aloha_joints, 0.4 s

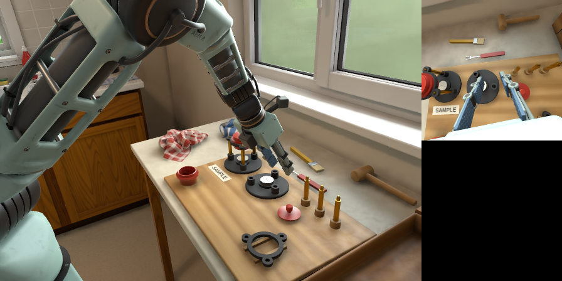R joints 48 45 57 109 -82 34 -114, 635 -59 113, 50 -6 -86, -13 -99 0, 45. Torso joints 324. Camera 37 -474 529, 60 68 -42, 73 -68 -8
[0.834, 0.779, 0.994, 1.899, -1.428, 0.598, -1.997, 0.33, 0.324]

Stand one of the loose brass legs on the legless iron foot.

[0.819, 0.743, 0.945, 1.838, -1.391, 0.697, -1.817, 0.33, 0.325]
